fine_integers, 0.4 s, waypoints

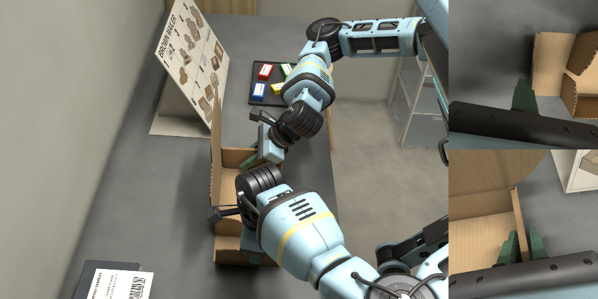R 551 -119 27, 62 -11 -77, 2 -99 15, 23. L 519 209 67, 0 -1 -100, -16 -99 1, 0. Base. Camera 544 815 901, 5 -74 -67, -100 -7 1
55125,-11887,2656,28377,972,9906,2283,51943,20871,6669,31257,-2444,-54,0,0,0,0

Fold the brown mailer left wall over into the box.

55252,-11873,1802,28235,911,10094,2283,53031,19768,4121,29838,213,117,0,-8,6,2
